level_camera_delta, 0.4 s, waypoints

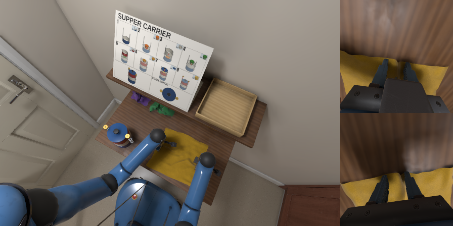R 192 1024 106, 0 100 0, -44 0 -90, 39. L -46 1024 222, 0 100 0, 44 0 90, 39. Base. Camera 1037, 2 92 40, 100 -2 0

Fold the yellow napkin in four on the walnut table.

R500503501501500500492 L500505500500500500492 B500501500
